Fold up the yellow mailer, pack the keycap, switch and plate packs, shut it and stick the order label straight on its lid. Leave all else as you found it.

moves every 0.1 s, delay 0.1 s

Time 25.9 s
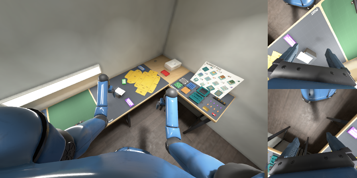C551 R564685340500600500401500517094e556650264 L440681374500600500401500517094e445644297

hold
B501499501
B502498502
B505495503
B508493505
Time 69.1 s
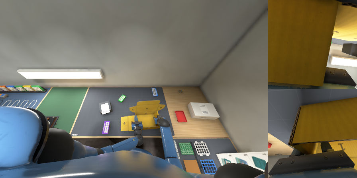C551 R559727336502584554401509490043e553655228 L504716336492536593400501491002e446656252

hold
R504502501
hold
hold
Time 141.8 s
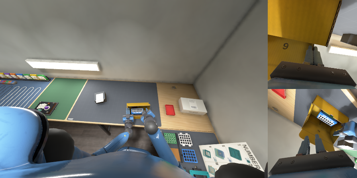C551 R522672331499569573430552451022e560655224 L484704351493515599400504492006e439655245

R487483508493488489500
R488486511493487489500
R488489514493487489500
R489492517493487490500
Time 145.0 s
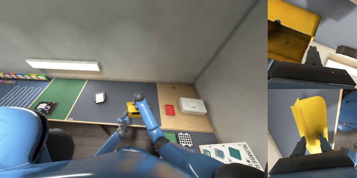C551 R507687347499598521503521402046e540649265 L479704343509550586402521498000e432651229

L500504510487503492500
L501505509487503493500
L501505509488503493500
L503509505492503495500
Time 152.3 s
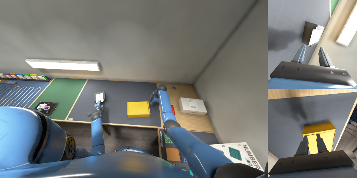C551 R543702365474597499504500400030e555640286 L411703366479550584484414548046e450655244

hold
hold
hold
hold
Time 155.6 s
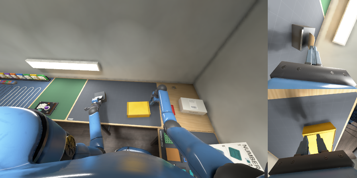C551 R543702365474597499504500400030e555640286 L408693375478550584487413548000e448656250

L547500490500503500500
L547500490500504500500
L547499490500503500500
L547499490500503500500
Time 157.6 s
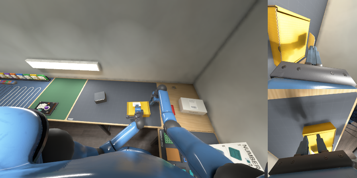C551 R542702365474597499504500400030e555640286 L510691351497550587499413550000e448656253

hold
hold
hold
hold
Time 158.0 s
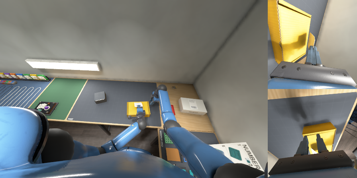C551 R543702365474597499504500400030e555640286 L510692351497550587499413550000e448656253

R488500499 L501511501
R474499497 L501522502
R469499496 L499521498
R469499497 L499515493
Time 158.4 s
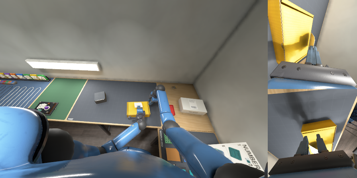C551 R535702364474597499504500400030e551640285 L510698352497550587499413550000e448656253

R469501497 L500513491
R470503496 L501514491
R471505496 L500515493
R472508496 L500514495
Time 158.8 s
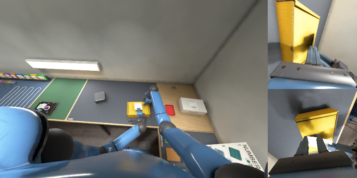C551 R522703363475597499504500400030e546640284 L511704348497550587499413550000e448656253

R473511496 L501514496
R476513496 L501513498
R485515497 L500508499
R495517499
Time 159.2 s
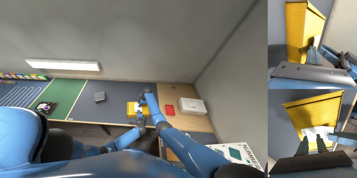C551 R511708361474597499504500400030e542640285 L511710347497550587499413550000e449656254

R500514500
R501510500 L500499500500500500520
R501505499 L500496502
R501505499 L500492504
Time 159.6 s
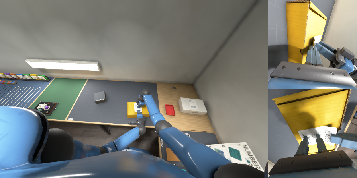C551 R510713362474597500504501400029e542639286 L510710347497550587499413550000e449656254

L500493504
hold
hold
L500500501
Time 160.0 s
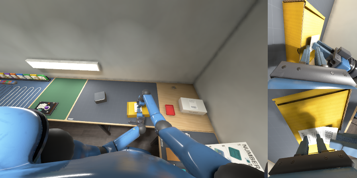C551 R510713362474597500504501400030e542639286 L511708348497550587499413550020e449656254

hold
hold
hold
hold
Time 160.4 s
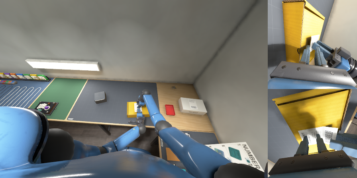C551 R510713362474597500504501400029e542639286 L511708348497550587499413550020e449656254

L500501502
hold
hold
hold
L501500495
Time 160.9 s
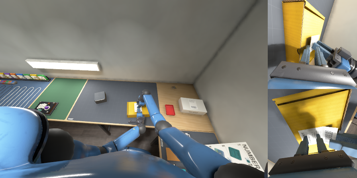C551 R510713362474597500504501400029e542639286 L511708348497550587499413550020e449656254

L501500488
L501499481
R500503499 L499497474499500500520
R500495499 L494492468
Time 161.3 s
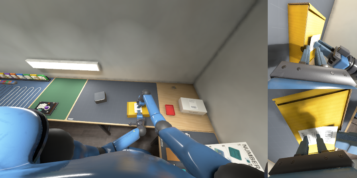C551 R510713362474597500504501400030e542639286 L511708341497550587499413550020e445656252

R501486498 L487488466
R500479493 L476485472
R500479485 L466484479
R501489479 L461484484
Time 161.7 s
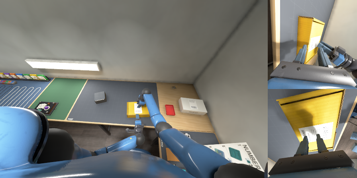C551 R510706359474597499504500400030e543642280 L503702327497551586499414551040e430654245

R501502477 L461485487
R500514485 L460485489
R500520495 L463486491
R500519500 L478492495
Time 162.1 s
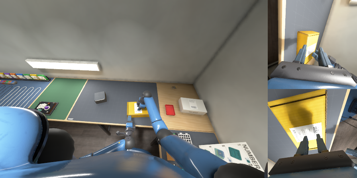C551 R510709352474597499504500400030e544646275 L485695322498551586499414551040e415648237

R500515501 L493498498
R501508500 L500500500
R501502499
R501492499
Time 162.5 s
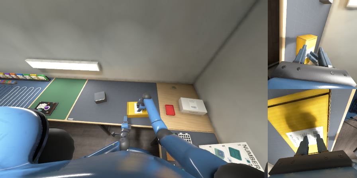C551 R510713352474597500504501400030e544645275 L482694321497550586499414550040e413647236

R502480499500501500510
R508469500
R517466498
R529473497
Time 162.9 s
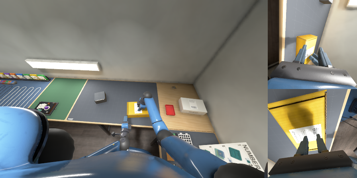C551 R513703351474597500503501400030e546647273 L482694321497550586499414550040e413647235

R538484496
R543490497
R544492497
R543493497
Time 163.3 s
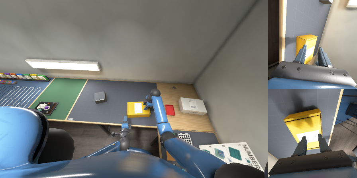C551 R530696350474596500503501400040e552648270 L482694321497550586499414550040e413647235

R543493496
R543492496
R540493497
R524496499
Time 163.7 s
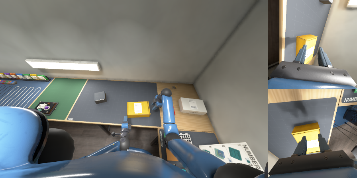C551 R549692348474596500503501400040e558648270 L482694321497550586499414550040e413647235

R507499500
R500500500
hold
hold
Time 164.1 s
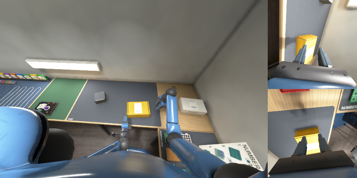C551 R553692348474597500503501400040e558648270 L481694321497550586499414550040e413647235

hold
L500499499
hold
L500500499
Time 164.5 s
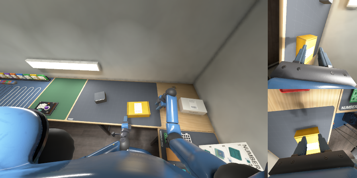C551 R553692348474597500503501400040e558648270 L481694321497550586499414550040e413647235

hold
hold
hold
hold
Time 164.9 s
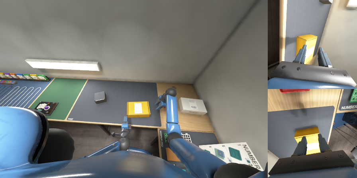C551 R553692348474597500503501400040e558648270 L482694321497550586499414550040e413647236

hold
hold
hold
hold
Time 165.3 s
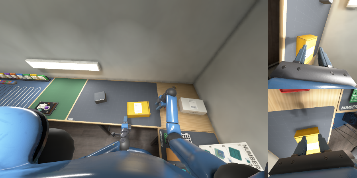C551 R553692348474597500503501400040e558648270 L481694321497550586499414550040e413647236

done
